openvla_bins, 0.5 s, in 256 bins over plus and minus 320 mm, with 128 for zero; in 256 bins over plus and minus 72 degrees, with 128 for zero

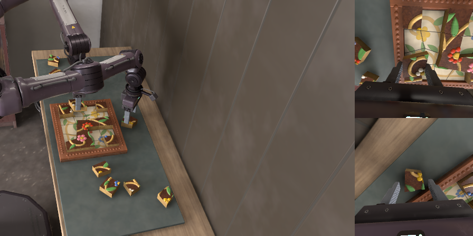R -196 -12 1719, -18 72 67, -29 62 -73, 67. L -411 -65 1692, -18 72 67, 28 69 -67, 52. Base. Camera 1245, 18 -72 -67

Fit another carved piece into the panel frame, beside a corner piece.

128 129 130 128 129 129 156 127 130 130 128 128 128 97 128 128 128
